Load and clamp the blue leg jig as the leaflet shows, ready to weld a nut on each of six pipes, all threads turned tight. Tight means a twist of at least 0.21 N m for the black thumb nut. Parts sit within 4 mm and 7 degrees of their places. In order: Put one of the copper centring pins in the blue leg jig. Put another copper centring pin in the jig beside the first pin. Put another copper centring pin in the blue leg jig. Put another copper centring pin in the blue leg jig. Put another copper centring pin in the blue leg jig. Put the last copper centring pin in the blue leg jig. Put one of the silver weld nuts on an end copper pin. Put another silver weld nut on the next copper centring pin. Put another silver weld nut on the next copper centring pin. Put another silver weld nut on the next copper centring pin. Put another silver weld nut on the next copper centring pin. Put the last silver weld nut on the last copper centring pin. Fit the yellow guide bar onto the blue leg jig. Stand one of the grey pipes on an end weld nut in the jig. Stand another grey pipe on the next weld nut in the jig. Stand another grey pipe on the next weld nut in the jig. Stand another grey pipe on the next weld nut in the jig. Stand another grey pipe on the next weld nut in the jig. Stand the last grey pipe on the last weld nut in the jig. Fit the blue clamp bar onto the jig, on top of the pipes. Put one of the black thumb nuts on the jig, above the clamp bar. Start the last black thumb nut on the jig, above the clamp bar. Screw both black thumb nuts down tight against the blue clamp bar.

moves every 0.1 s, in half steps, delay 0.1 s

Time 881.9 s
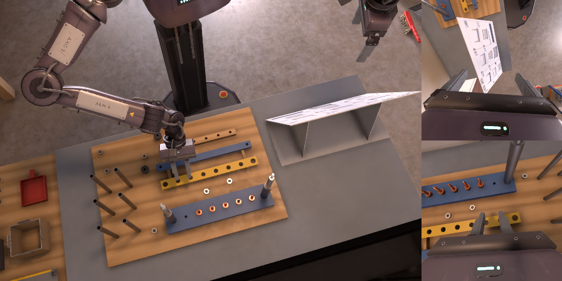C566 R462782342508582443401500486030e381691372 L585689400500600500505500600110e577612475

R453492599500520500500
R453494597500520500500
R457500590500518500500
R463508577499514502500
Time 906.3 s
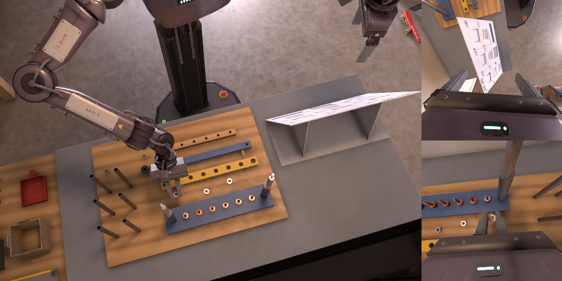C566 R464781317516582445404500473016e384688368 L585689400500600500505500600110e577612475

R575492452498490499500
R562502461498492499500
R534514480500494500500
R509520496
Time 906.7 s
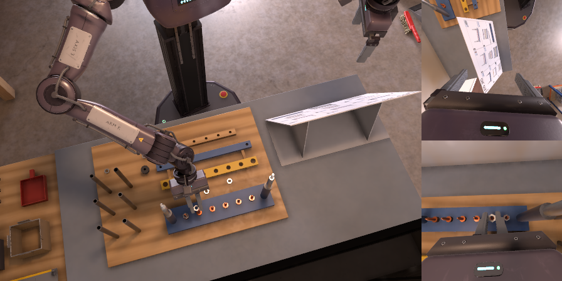C566 R478782308519582446406500467016e396691364 L586690400500600500505500600110e577612475

R498514501
R497504503
hold
R499500502
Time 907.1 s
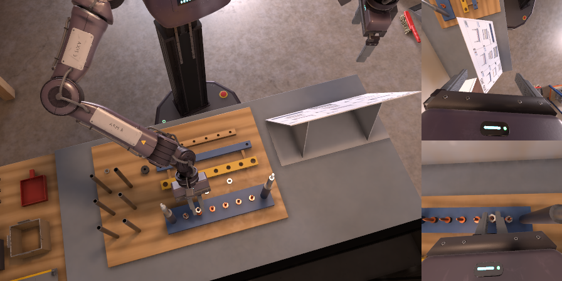C566 R478784309519582446406500467016e396692364 L585689400500600500505500600110e577612475

hold
hold
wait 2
R497498503
R497498503
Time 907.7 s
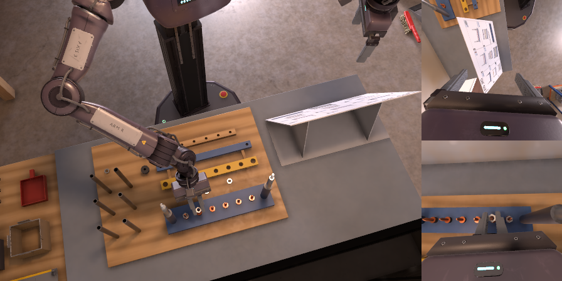C566 R478784308519582446406500467016e396692364 L585689400500600500505500600110e577612475

hold
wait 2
R498502501
R499506502
R499508502
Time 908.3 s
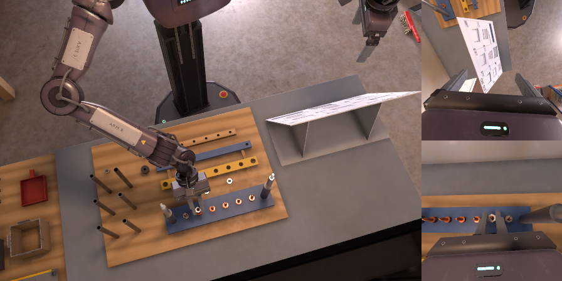C566 R477785309519582446406500467016e396693364 L586689400500600500505500600110e577612475

R499508502
R499510502
R499510502
R499510502
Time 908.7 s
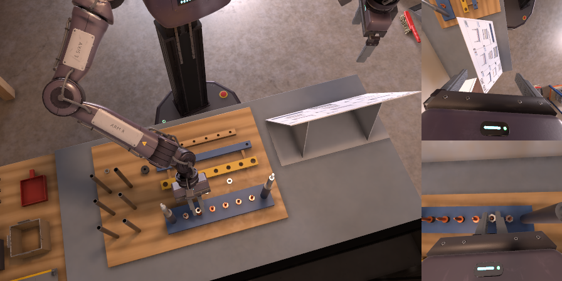C566 R478788309519582446406500467016e397694364 L586689400500600500505500600110e577612475

R499510502
R499508502
R499508502e509500496
R498510501e509500496
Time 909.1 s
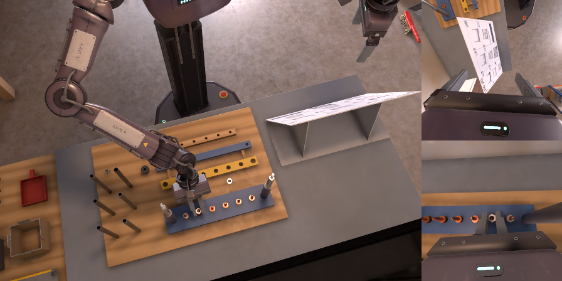C566 R478790309519582446406500467016e398694364 L585689400500600500505500600110e577612475

R498508501
R499510504
R499510502
R499506502
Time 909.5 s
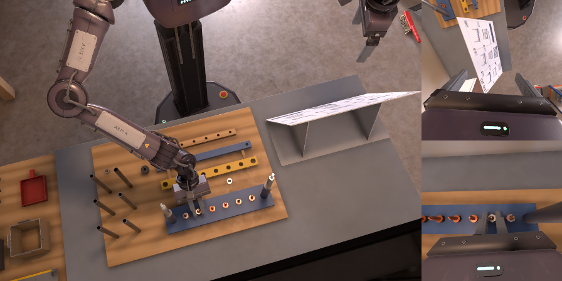C566 R478793309519582446406500467016e399695364 L586689400500600500505500600110e577612475

R499504502500500500510
R499502502500500500509
hold
hold
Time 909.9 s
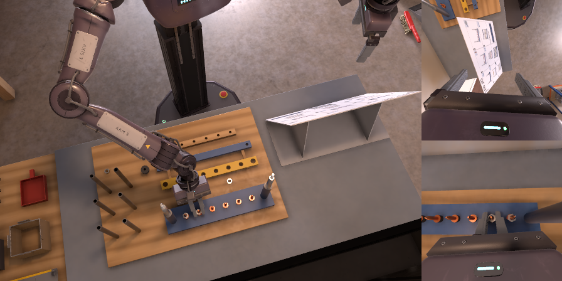C566 R478794309519582446406500467024e400695364 L586689400500600500505500600110e577612475

hold
hold
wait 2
R499484502
R497466503498500499511
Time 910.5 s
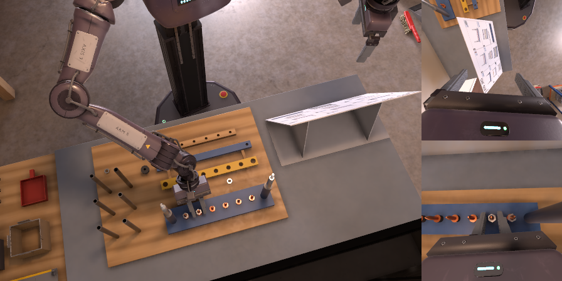C566 R478793309519582446406500467025e399695364 L586689400500600500505500600110e577612475

R482448514498498499500
R461440529500494500500
R439454550500490500500
R425474563500486500500
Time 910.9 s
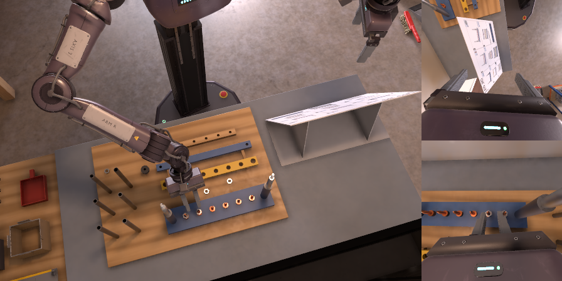C566 R470781315521582446407500463035e387688367 L586690400500600500505500600110e577612475

R417482569500484500500
R417484569500486500500
R417486569500486500500
R420484567500484500500
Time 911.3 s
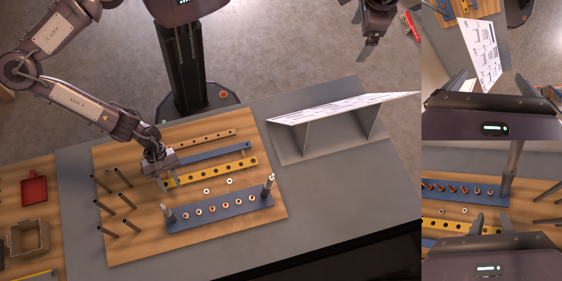C566 R451778330527582449412500452036e368678379 L585689400500600500505500600110e577612475

R416486566500484500500
R412492563500484500500
R407500552500482500500
R404510542501480498500
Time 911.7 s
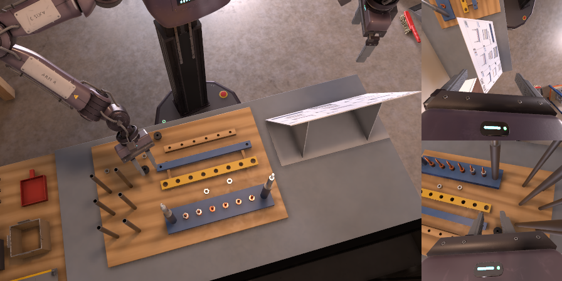C566 R435776342532582453418500443036e359668391 L585689400500600500505500600110e577612475

R401520529501478498500
R400530517500478500500
R402536509500478500500e494492515
R403538505500478500500
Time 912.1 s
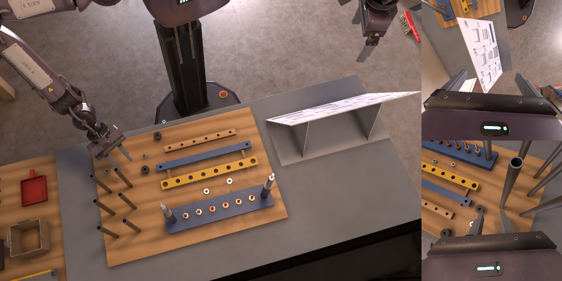C566 R412781347540582459429500430036e354659400 L585689400500600500505500600110e577612475

R412542503500480500500
R427544503500482500500
R458540503
R489532503
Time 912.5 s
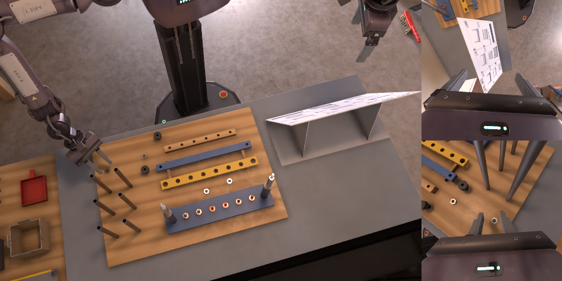C566 R394792347546582465440500420036e355663397 L585689400500600500505500600110e577612475

R501518502499500502500
hold
hold
hold
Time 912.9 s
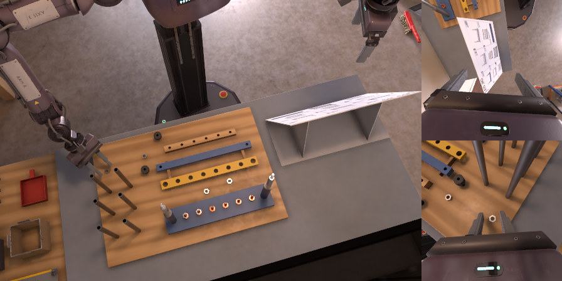C566 R394794348546582465440500420036e356665396 L585689400500600500505500600110e577612475

hold
hold
hold
R504498501
hold
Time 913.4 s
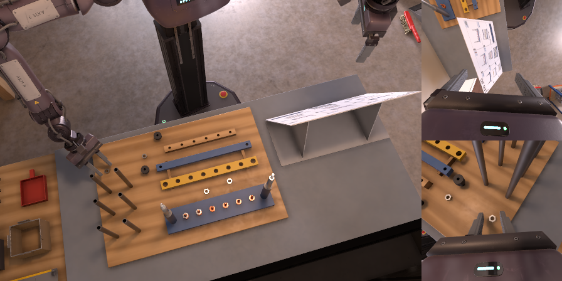C566 R394794347546582465440500420036e356665396 L585689400500600500505500600110e577612475

R501498502
hold
hold
R499508502500500500489
R499518502
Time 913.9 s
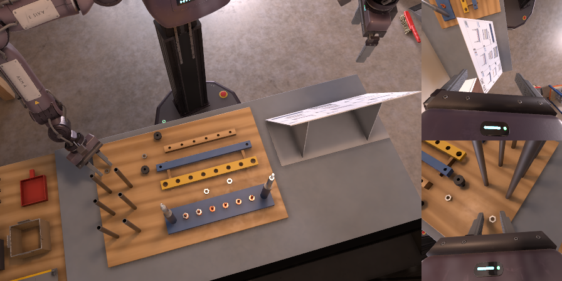C566 R394794347546582465440500420036e356666395 L585689400500600500505500600110e577612475

R499524502
R499524504
R501516504
R501508502
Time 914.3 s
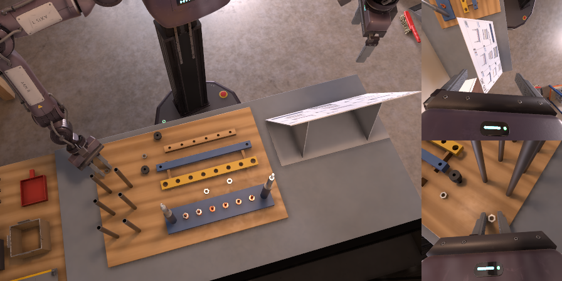C566 R394800347546582466440500420025e358670392 L585689400500600500505500600110e577612475

R501502502
hold
hold
R499498502500500500475
hold
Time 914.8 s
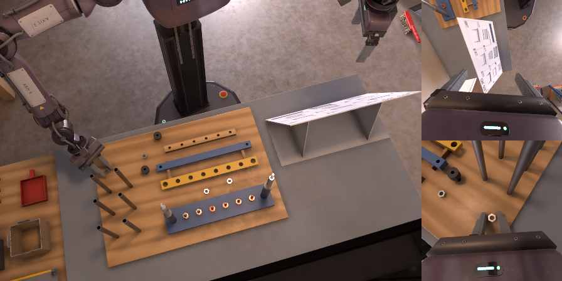C566 R394801347546582466440500420025e358670392 L585689400500600500505500600110e577612475

hold
R502498501
hold
R501498502
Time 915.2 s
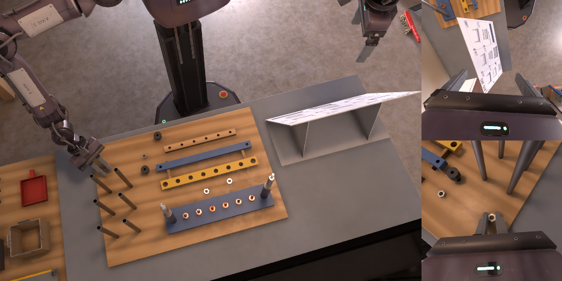C566 R394801347546582466440500420016e358670392 L585689400500600500505500600110e577612475

hold
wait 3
R501484502
R504470501
R522452502500504500500
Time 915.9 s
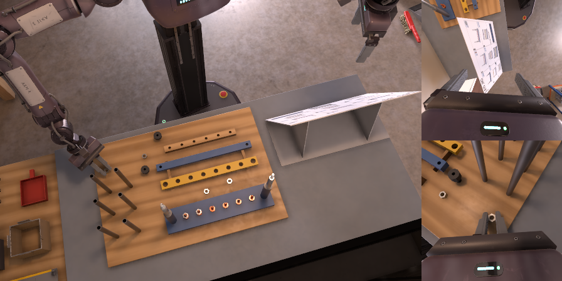C566 R394798347546582465440500420016e358669393 L585689400500600500505500600110e577612475

R546442504500508500500
R573456505500514500500
R594474505500518500500
R603484503500520500500
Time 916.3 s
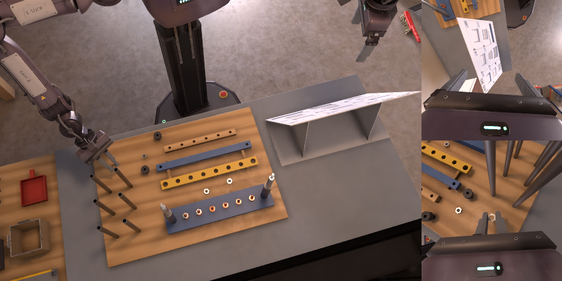C566 R409788348542582461432500427016e356663397 L585689400500600500505500600110e577612475

R601486502500520500500
R601484496498520499500
R600484490500520500500
R599486479500518500500
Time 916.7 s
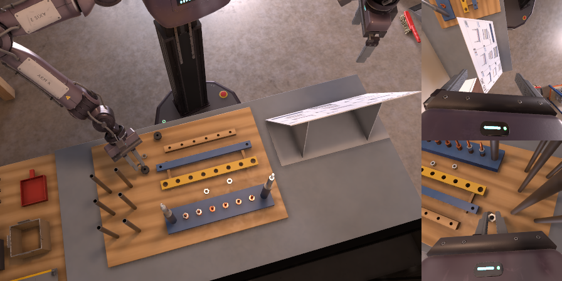C566 R432785346535582455421500439016e359670391 L585689400500600500505500600110e577612475

R595486470500516500500e542542445
R592488459500516500500e549540441
R588488449500514500500
R584490448500514500500
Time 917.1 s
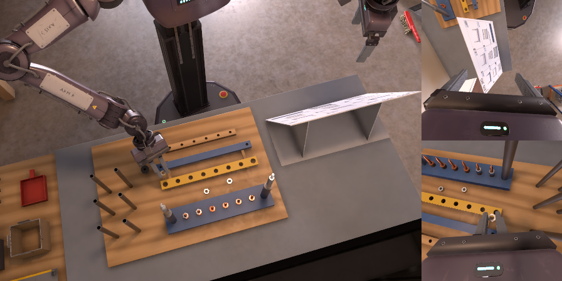C566 R450783338530582451415500447016e366677381 L585690400500600500505500600110e577612475

R584486444500514500500
R584488444500514500500
R584488444500514500500
R584488444499514502500
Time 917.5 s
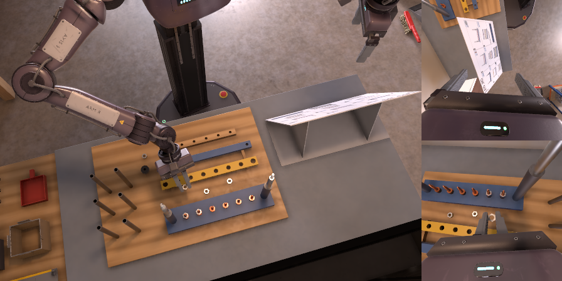C566 R469781325525582448410500457016e381685370 L585689400500600500505500600110e577612475

R581490445499512502500
R571500453500512500500
R557510464500510500500
R532516480
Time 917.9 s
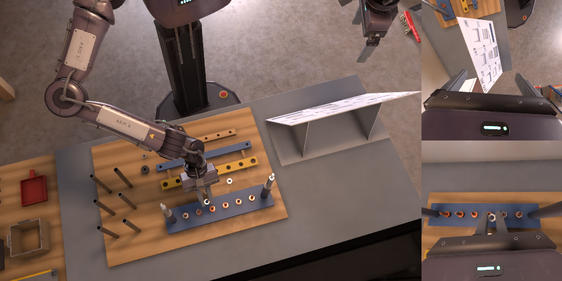C566 R488782312519582446406500467016e403693362 L586690400500600500505500600110e577612475

R507518496
R495512503499500498500
R497504503
hold
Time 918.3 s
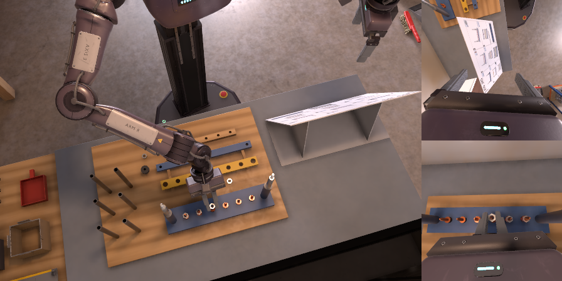C566 R489784312519582446406500467016e405695362 L586689400500600500505500600110e577612476

R499500502
hold
hold
hold
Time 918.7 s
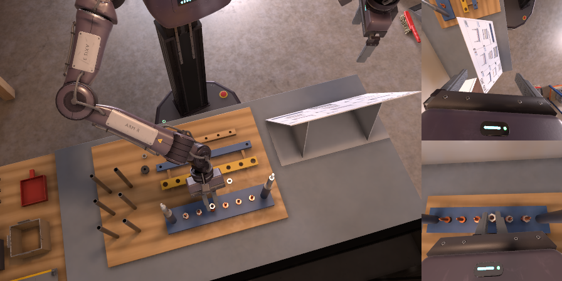C566 R489785312519582446406500467016e405695362 L586689400500600500505500600110e577612475

hold
hold
R498498501
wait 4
R499502504
R499506504
R499510502
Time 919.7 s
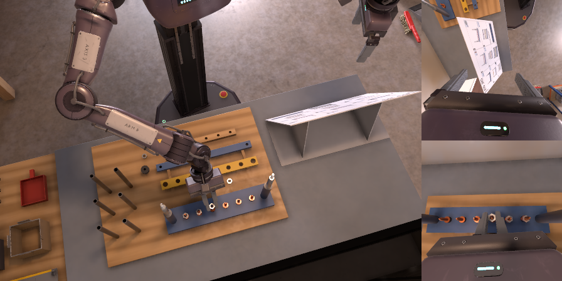C566 R489785312519582446406500467016e405695362 L586689400500600500505500600110e577612475

R499510502
R498510501
R498510501
R498510501
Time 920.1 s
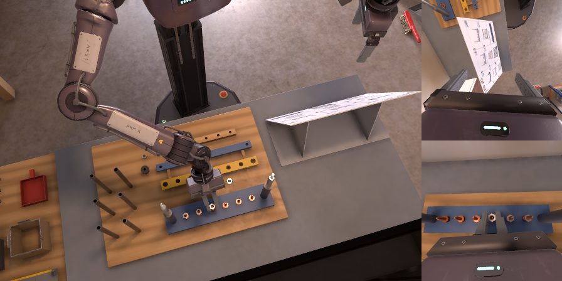C566 R489787312519582446406500467016e405696362 L586689400500600500505500600110e577612475

R498510501
R498510501
R499510502
R499508502
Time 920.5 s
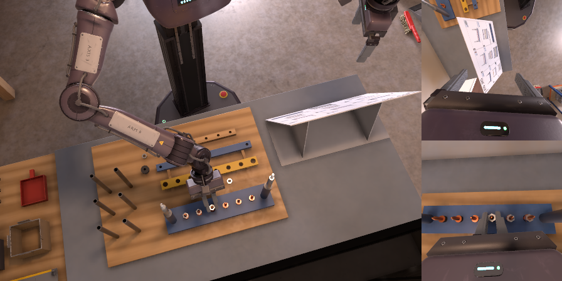C566 R489790312519582446406500467016e406697362 L586689400500600500505500600110e577612475

R499508504
R499510504
R499508502
R498506499
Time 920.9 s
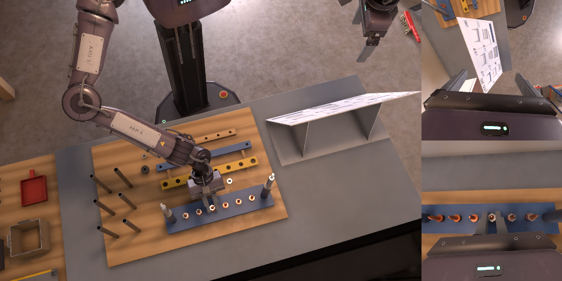C566 R489793312519582446406500467016e407698362 L586689400500600500505500600110e577612475

R498502501500500500510
R499500502500500500509
hold
hold
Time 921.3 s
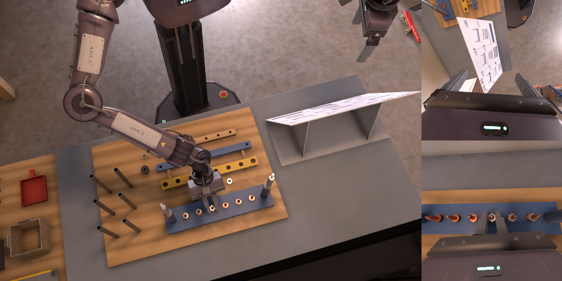C566 R489794312519582446406500467025e408698363 L586689400500600500505500600110e577612475

hold
hold
hold
R498498501
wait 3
R499488502
R499474504500500500511
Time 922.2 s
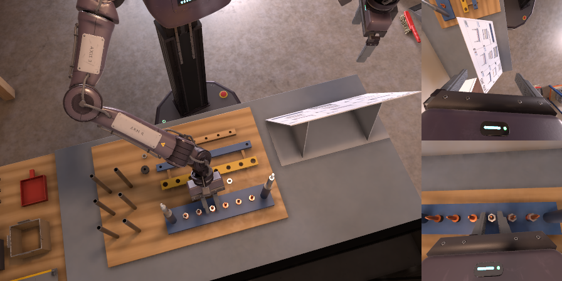C566 R489793312519582446406500467025e407698362 L586689400500600500505500600110e577612475

R503458511502500501500
R512452524504502501500
R526472549509502505500e524500494
R538498573513502506500e544514497
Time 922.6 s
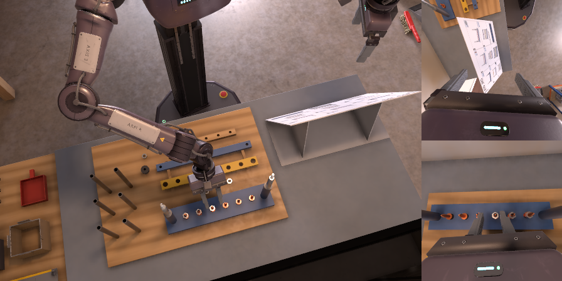C566 R491785316518583448405500468036e406696362 L585689400500600500505500600110e577612475

R546512581513504506500
R545518580515504506500
R536524568514504504500
R526530550510502503500
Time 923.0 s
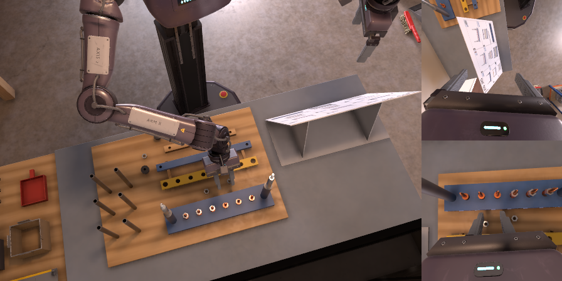C566 R502789334513590458404500470036e418702363 L586690400500600500505500600110e577612475

R513528528
R501524511
hold
R498502499
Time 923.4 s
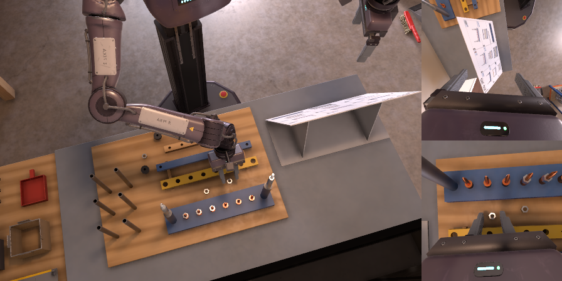C566 R503794338512591459404500470036e421705364 L586689400500600500505500600110e577612475

hold
hold
R499508502500500500491
R500518500
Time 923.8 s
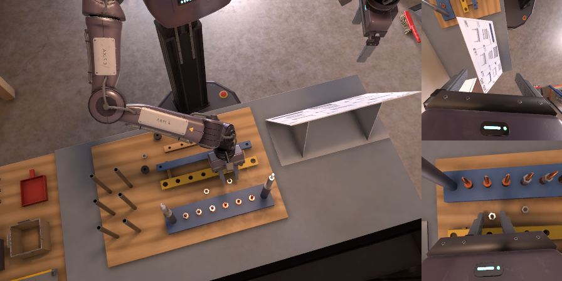C566 R503795338512591459404500470036e421705364 L586689400500600500505500600110e577612475

R498524499
R498524501
R498518501
R498508501
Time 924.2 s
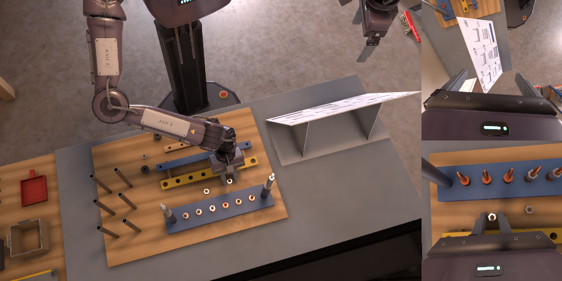C566 R504800338512591459404500470027e423706365 L586690400500600500505500600110e577612475

R498502501
hold
hold
R498498501500500500473
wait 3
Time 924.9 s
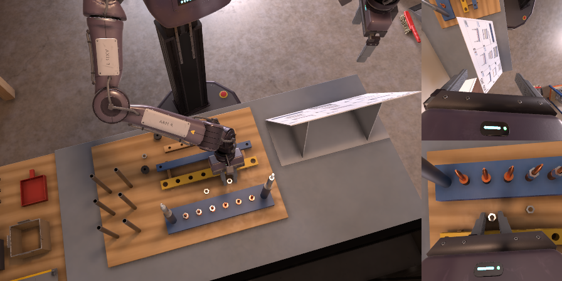C566 R503801338512591459404500470027e423706365 L586690400500600500505500600110e577612475

hold
hold
hold
hold
R499486502
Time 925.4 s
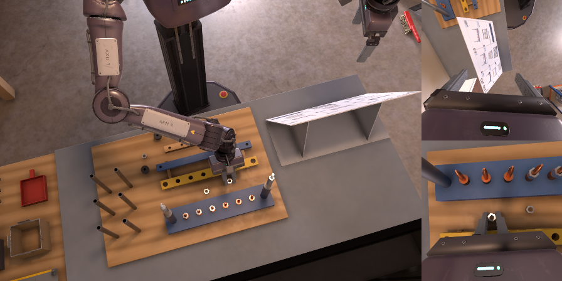C566 R503801338512591459404500470018e423706365 L586690400500600500505500600110e577612475

R499468498501502498500
R495446482500506500500
R491432464500510500500
R487434441500518500500
